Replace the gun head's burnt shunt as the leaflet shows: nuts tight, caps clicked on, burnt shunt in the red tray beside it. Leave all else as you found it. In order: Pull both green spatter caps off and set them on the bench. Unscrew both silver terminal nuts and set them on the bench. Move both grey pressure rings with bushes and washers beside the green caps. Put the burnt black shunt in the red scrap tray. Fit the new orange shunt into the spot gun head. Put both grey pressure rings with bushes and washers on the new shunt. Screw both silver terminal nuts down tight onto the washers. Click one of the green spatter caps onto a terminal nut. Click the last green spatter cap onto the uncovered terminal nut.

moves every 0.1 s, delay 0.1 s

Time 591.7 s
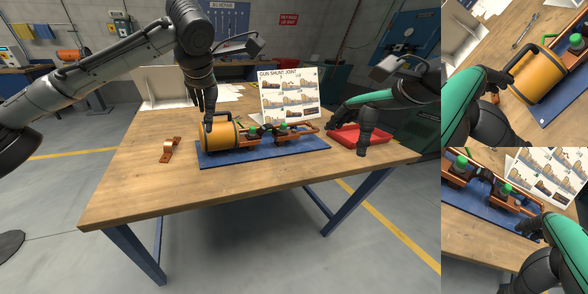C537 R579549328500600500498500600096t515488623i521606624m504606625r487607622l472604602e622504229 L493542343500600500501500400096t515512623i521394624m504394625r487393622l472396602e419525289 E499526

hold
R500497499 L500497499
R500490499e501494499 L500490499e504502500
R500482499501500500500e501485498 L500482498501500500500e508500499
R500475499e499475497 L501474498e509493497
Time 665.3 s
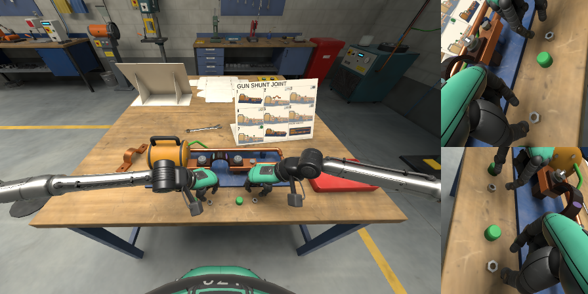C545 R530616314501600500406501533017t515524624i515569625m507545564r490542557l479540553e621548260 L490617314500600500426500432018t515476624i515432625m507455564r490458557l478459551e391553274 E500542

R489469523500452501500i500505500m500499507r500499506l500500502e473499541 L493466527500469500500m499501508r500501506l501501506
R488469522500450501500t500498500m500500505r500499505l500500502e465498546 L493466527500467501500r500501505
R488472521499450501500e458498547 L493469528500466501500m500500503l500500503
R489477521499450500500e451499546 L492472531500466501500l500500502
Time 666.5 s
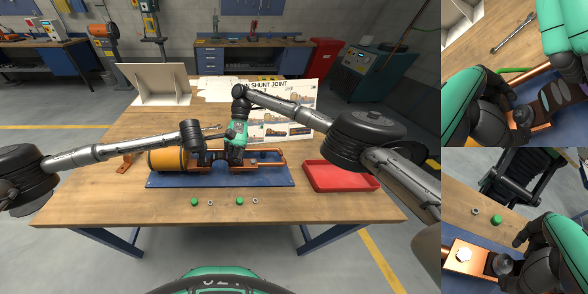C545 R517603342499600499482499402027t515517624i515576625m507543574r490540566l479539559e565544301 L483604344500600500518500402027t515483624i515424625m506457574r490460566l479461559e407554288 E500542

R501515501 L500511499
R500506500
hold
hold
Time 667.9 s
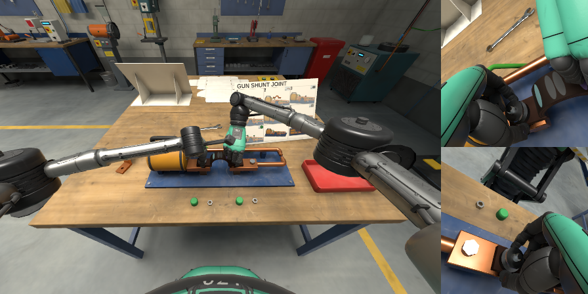C545 R517608343500600500483500402019t515523624i515570625m507543574r490540566l479539559e562547301 L482608344500600500517500402019t515477625i515430626m506457574r490460566l479461559e406556287 E500542

Rt501507499i501494499m500500498r500500498l500500499 Lm500500497r500500497l500500497
Rm500500497r500500497l500500497
R500499500t501509498i501493498m500500497 Lt501493499i501507499m500500497r500500497
R500494500m500500497r500500497l500500498 L501496500t501492499i501508499m500500497r500500497l501499498
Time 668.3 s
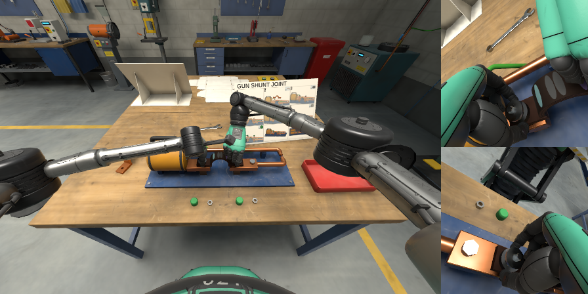C545 R517608343500600500483500402017t515524625i516569625m507543572r490540564l479539558e562547301 L482607344500600500517500402017t515476624i515431625m506457571r490460563l478461557e406556287 E500542

R500487500i500493498m500500497l500501498 L501491500t501491498i501509498m500500497l501499498
R500482500t500509498i500491498m500500497r500501497 L500487500t501489498i501511498m500500497r500500497l501499498
R500481499 L500486500t501488497i501513497m500500497l500500498e499492502
R500481497500501500500t501511498i502489498m500500497r500501497l500501498 L500487500m500500497r500499497l500500498
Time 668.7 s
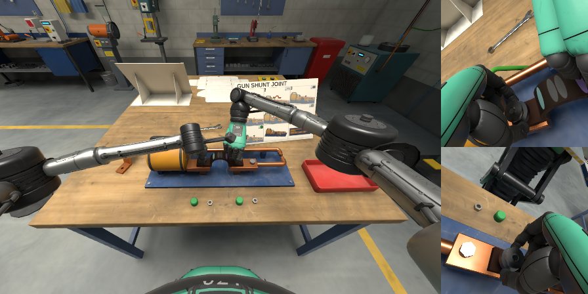C545 R517604343500600500483500402016t515525624i515569625m507544568r490541561l478540555e563546301 L483605344500600500517500402016t515475624i516432625m506457568r490460560l479460555e406555287 E500542

R500481495500505500500t501512497i502488497 L500487500
R500487488500519500500e531498495 L500487499m500499498l500499498
R501494481500534500500i502487497m500501498r499501498l500501498e550503488 L500487497m500499498r499499499
R502500474499544500500e561508480 L499489490500506500500
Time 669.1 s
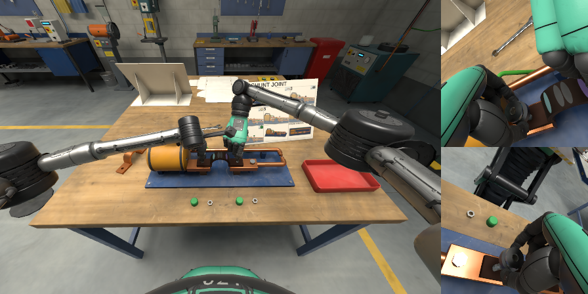C545 R517597341500600501473501404016t515525624i515568625m507544566r490542558l478541553e570544300 L483600344500600500517500402016t515475624i515432625m506456565r490459558l479459552e406552288 E500542

R501503471499547501500e563510472 L497491481500514500500
R500508471500549501500t501513497i501488497m500501498r500501499l500500499e560508467 L494497471500520500500m500499499r500499499
R499511474500549501500e554505465 L492503465499524499500
R500514477500549501500 L491511464499527499500
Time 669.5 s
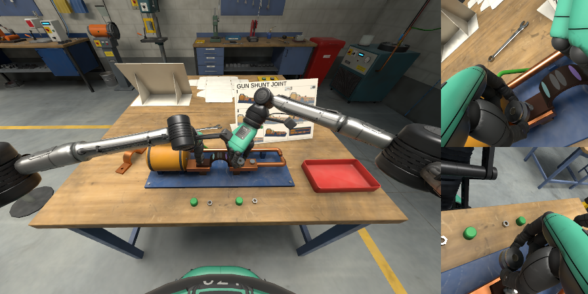C545 R517599330501600501421501439016t515525624i516568625m507545564r490542557l478542552e593547290 L481597337499600501501501400016t515475624i515432625m506455563r490458557l478459551e399550284 E500542

R500516480500549501500 L492517467499529499500
R501518481500548500500 L493522470500529499500
R501520480500547501500 L494525472500528499500
R500521479500546501500e519509473 L495525475500526499500
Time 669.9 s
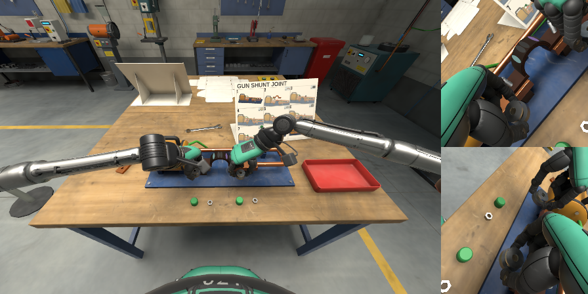C545 R517605322502600500400502501016t515525624i515568625m507545562r490543556l478542551e609547277 L478603324500600500463500407016t515475624i515432625m506455563r490458556l478459551e388549272 E500542

R499520479500545501500e511522475 L495523477499523500500
R499516483501539500500e505524481 L496519482500519500500
R500512488501530500500 L497514487500514499500
R500507494501518500500 L498508493500508499500
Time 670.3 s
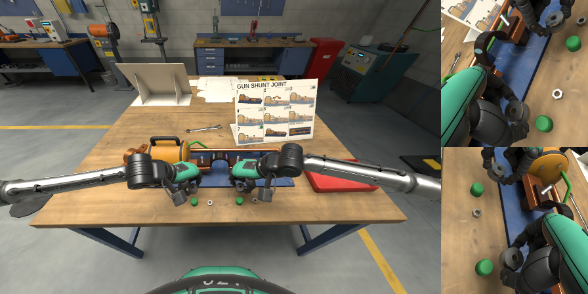C545 R517613314500600499419501558016t515525624i515568625m507545562r490543556l478542551e615553268 L476612315500600500435500424016t515475624i515432625m506455563r490458556l478459551e383549264 E500542

R500504497 L499503497
hold
hold
hold
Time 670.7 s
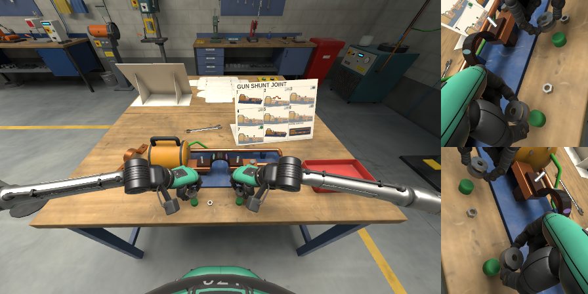C545 R517615312500600500429500570016t515525624i515568625m507545562r490543556l478542551e614556266 L476615313500600501429501429016t515475624i515432625m506455563r490458556l478459551e382549262 E500542

R501510496 L501510497
R501520493 L501520494
R501524494 L501523494
R501518497 L501517497
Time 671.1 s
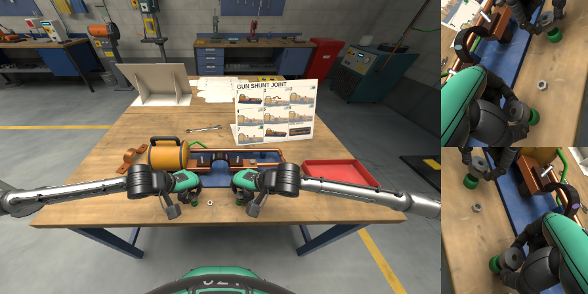C545 R517620310500600499429501570016t515525624i515568625m507545562r490543556l478542551e614558265 L476620312500600500430500429016t515475624i515432625m506455563r490458556l478459551e382550262 E500542

R501510499 L501510499
R500503500
hold
hold
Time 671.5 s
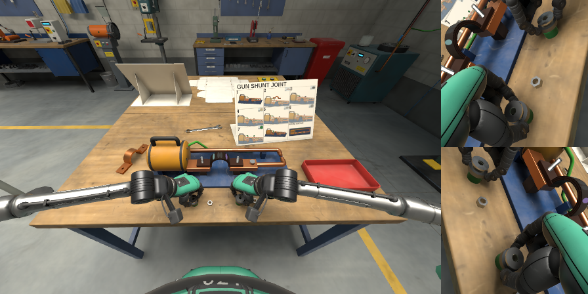C545 R517623310500600500429500570016t515525624i515568625m507545562r490543556l478542551e614559265 L476623311500600501430501429017t515475624i515432625m506455563r490458556l478459551e383552262 E500542

R500501500t501506499i501494499 Lt501494499i501506499
Rt500501500i500499500 Lt500501500i500501500
Rt500499500i500501500 Li500499500
R500499500t500499500i500502500 L500499500t500501500i500498500
R500492500t500498500i500502500 L500492500t500502500i500498500
R500483500t500497500i500503500 L500483500t500503500i500498500
R500478500t500492500i500508500m500499504r500498503l501498502 L500479500t500509500i500492500m500501504r500501502l500501502
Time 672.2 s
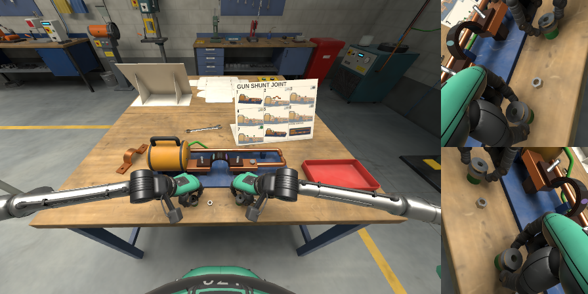C545 R517622310500600500429500570021t515522624i515571625m507545562r490543556l478542551e614559265 L476622311500600500430501429020t515478624i515429626m506455563r490458556l478459551e383552262 E500542

R500480500t500487500i500513500m500498507r500497504l500499503 L500480500t500513500i500487500m500502507r500502506l501502505e498489502
R500488500t500488500i500512500m500499508r500498507l501498505 L500487501t500511500i500488500m500502507e499492502
R500495500i500507500m500499507l500500504 Lt500507500m500500507l500501503
Rr500500504 Lm500500505r500500502l500500502
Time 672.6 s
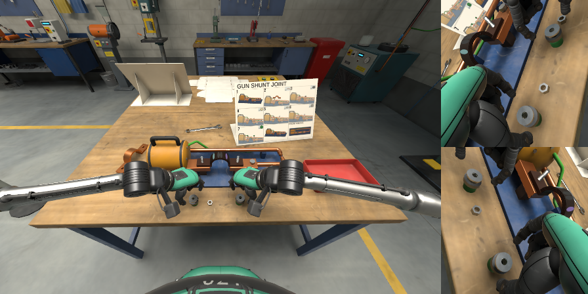C545 R518615310500600500429500570039t515510624i515584625m507544570r490540562l478540555e615557265 L476615311500600501430501429038t515490624i515416626m506457570r490460562l479461556e382548262 E500542

Rm499500503r500500502l500500502 Lr500500502
Rr500500502 Lr500500502l501500502
Li500498500m500500501
Rl501500501 Lt500505501i502493501m499499512
Lt500512501i505486500m498486535r500500501
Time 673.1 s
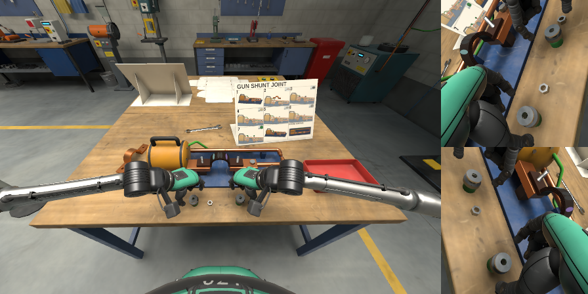C545 R518615310500600500429500570041t515508624i515585625m506543574r490540565l478540558e615556265 L476615311500600500430501429041t515492624i515415626m506457574r490460564l479461558e382548262 E500542

Lt500517499i506484499m499463547
Rl500499501 Lt500515498i506488499m501443537r500500501l500500501
Li504493498m502457517r500500501
Lm501472502
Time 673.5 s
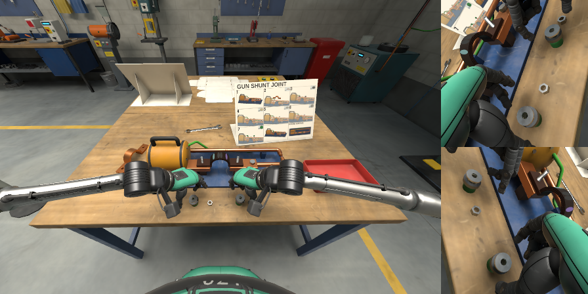C545 R518615310500600500429500570041t515508624i515585625m506543574r490540566l479540559e615556265 L476615311500600500430501429084t515509624i521397625m505422623r490460565l479461559e382548262 E500542

Lm500488499
hold
Ri500502500m500500501 Li501496499
Rt500496501i502507501m500501512
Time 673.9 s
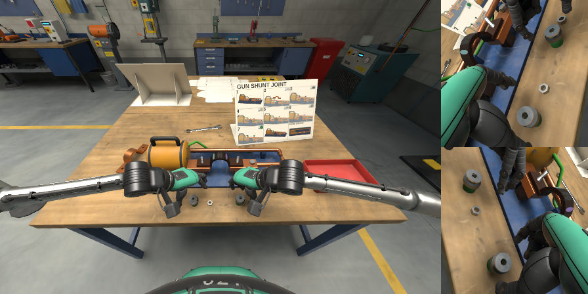C545 R518615310500600500429500570041t515508624i515585625m506543574r490540566l478539559e615556265 L476615311500600500430501429096t515512623i523398626m506394626r490460566l479461559e382548262 E500542

Rt500488501i505512501m499514535
Rt500483499i506517499m499537546
Rt500485497i506512498m501557536
Ri504507498m502547516
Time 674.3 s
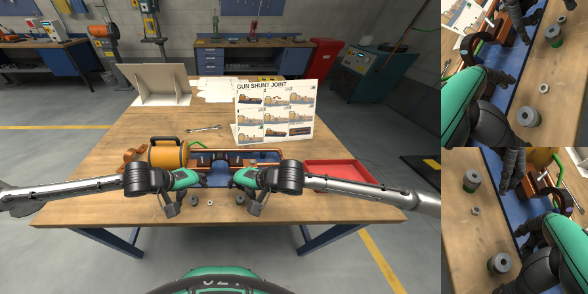C545 R518615310500600500429500570066t515496625i519598626m505556610r490540566l478539559e615556265 L476615311500600500430501429096t515512623i524395625m506394626r490460566l479461559e382548262 E500542

Rm501528502
hold
hold
hold
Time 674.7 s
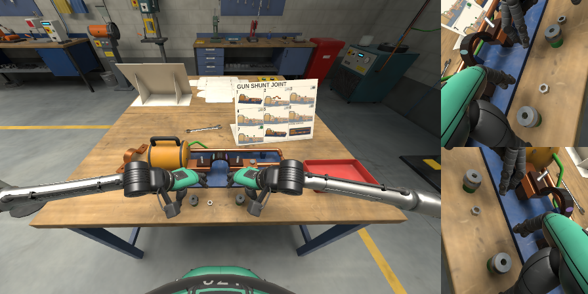C545 R518615310500600500429500570096t515488622i523602626m506605625r490540566l478539559e615556265 L476615311500600500430501429096t515512623i524395625m506394626r490460566l479461559e382548262 E500542

R499493501t500511502i501499500m500495500 L487499500500493500500t500496501i500504501m500504500
R498487503500502500500t500516502i501493500m500490500 L471498501499485500500t500491502i500510501m500510500
R495482508501506500500t500517501i501492499m500487500 L453498502499476500500t500487501i500511500m500511499
R492482513500511500500t500513500m500487500 L442497503500470500500t500487500i500508499m500511499
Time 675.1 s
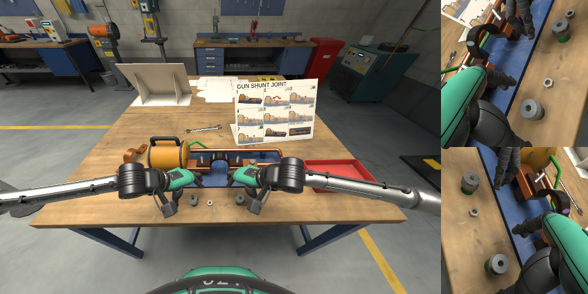C545 R517613311500600500429500571088t515497624i524598627m506601625r490540566l478539559e615556265 L471615311500600500437500423094t515508624i524401626m506398626r490460566l479461559e379547258 E500542

R489479518500515500500t500512500i500493499m500488500 L433497503500465501500t500490500i500508499m500512500
R487477522500518500500i500489500m500488500e481501525 L430496505499463501500t500489500i500511500m500512501
R486476524501519500500t500507500i500487500m500489500 L430497507499462500500t500488500i500512500m500512500
R486476524501520500500i500495500m500495500 L431497512499461500500t500496500i500501500m500501500
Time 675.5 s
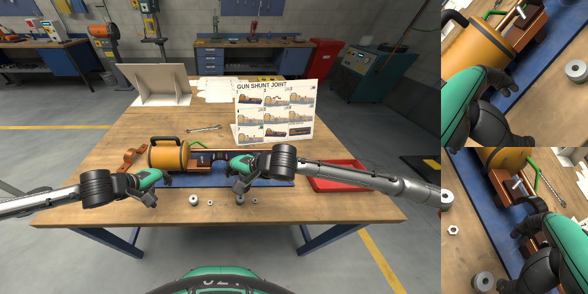C545 R513605318500600500444500583058t515513624i524587625m506584625r490540566l478539559e610557273 L445614313500600500478500402065t515493625i524414625m506413625r490460566l479461559e373539241 E500542

R486478525500521500500i500495500m500497500 L437497522499461501500t500489499i500504500m500504499r500500498l500500499
R485480526500521500500t501505500m500498500 L445496534499461501500t500499500i500504500m500504500r500500501l500500501
R483486528500519499500t501500500i500498500 L455496549500461502500t500498500i500505500r500500501
R483491530500518499500t500505500i500497500m500497500 L462497560500461502500t500495500i500503500m500503500r500500501l501500500e511520550
